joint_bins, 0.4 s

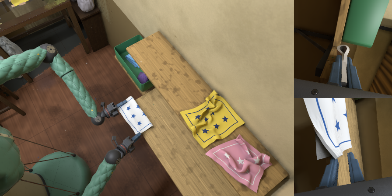R joints -3 24 -16 115 3 -34 -70, 730 -216 811, 92 22 -31, 31 7 95, 20. L joints 63 26 -115 98 -35 -87 29, 780 32 788, 100 0 0, 0 0 100, 7. Torso joints 745. Base. Camera 595 -554 2079, 23 37 -90, 84 -55 -2

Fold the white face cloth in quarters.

126 134 133 130 137 129 125 53 128 128 128 129 128 128 128 14 127 128 128 128
